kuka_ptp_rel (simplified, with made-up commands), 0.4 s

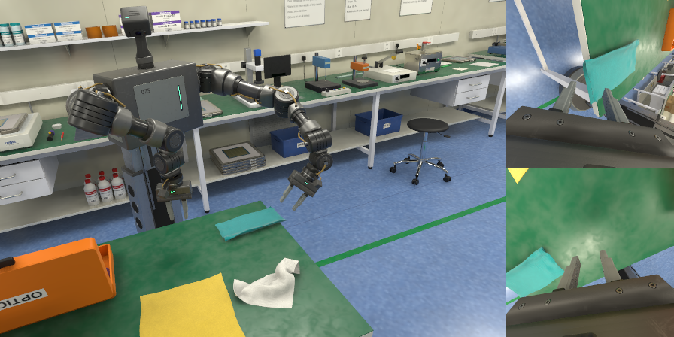R joints 103 20 -126 123 -57 -6 47, 414 -170 122, 0 0 -100, -63 -77 0, 37. L joints 78 25 -111 50 -59 49 -104, 573 216 51, -27 -60 -76, -61 -50 61, 50. Torso joints 785. Base. Camera 1355 -670 777, -67 61 -43, 69 72 -6

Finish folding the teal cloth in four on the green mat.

R: PTP_REL {A1 1.48, A2 3.03, A3 -0.80, A4 5.08, A5 -0.50, A6 -1.46, A7 -12.10}
R: GRIP(42.1)
L: PTP_REL {A1 -3.36, A2 -1.59, A3 0.02, A4 -7.38, A5 -1.94, A6 7.62, A7 6.96}
